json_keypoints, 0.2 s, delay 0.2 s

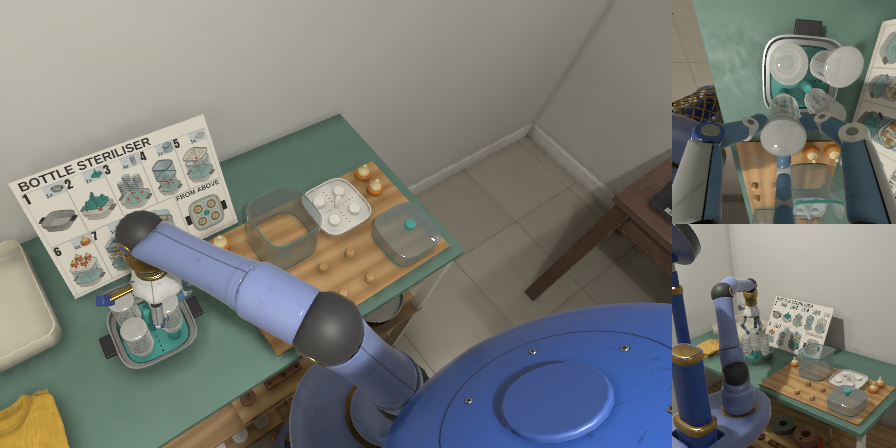R 450 281 194, 0 0 -100, 87 -49 0, 42, tips 0 -29 145, 24 14 145, -25 14 145. Base. Camera 4 348 1111, 38 -42 -82, -57 -81 14
{"arm": {"points": [449.5, 281.0, 313.8, 422.9, 296.4, 193.8, 476.4, 265.9, 193.8], "thumb": [0.0, -29.4, 145.2], "index": [24.4, 14.5, 145.0], "middle": [-24.9, 14.0, 144.8]}, "base": [0.0, 0.0, 0.000]}

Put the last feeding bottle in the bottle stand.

{"arm": {"points": [450.0, 281.8, 309.5, 430.2, 294.1, 189.5, 471.1, 270.9, 189.6], "thumb": [0.0, -2.4, 132.6], "index": [-7.6, -4.6, 125.0], "middle": [7.6, -4.6, 125.0]}, "base": [0.1, 0.2, 0.000]}
